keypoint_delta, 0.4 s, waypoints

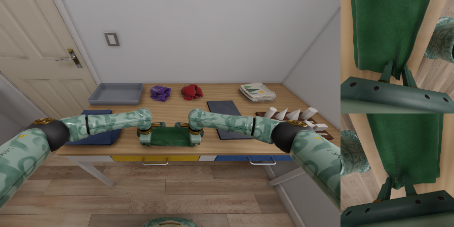R 119 584 344, 0 100 3, -1 -3 100, 31. L -119 584 345, 0 100 2, -1 2 -100, 26. Base. Head 0 46. Camera 599, 0 72 70, 100 0 0

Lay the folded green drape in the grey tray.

R500502504500499510500499492 L500501505499501505499501494 B500500500
